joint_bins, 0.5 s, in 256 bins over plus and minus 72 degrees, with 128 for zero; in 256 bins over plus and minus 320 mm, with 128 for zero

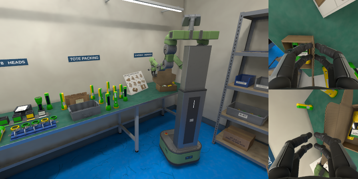R joints -31 -9 56 84 122 110 -12, 583 -9 353, 71 -2 -71, -71 2 -71, 3, tips 18 -10 146, 18 10 146, -18 9 146, -18 -10 147. L joints 2 9 49 50 137 139 -55, 569 174 200, -1 -18 -98, 100 -4 0, 3, tips 19 11 145, 18 -9 144, -18 -9 144, -18 9 144. Torso joints 829. Base. Camera -1294 912 654, 93 -21 -32, -22 -98 -1

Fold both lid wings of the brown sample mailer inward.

127 123 125 132 129 124 132 8 128 128 128 128 128 128 128 128 128 128 128 128 128 128 128 128 128 128 128 0 128 126 127 128 131 127 128 131 127 128 125 127 128 128 128 128
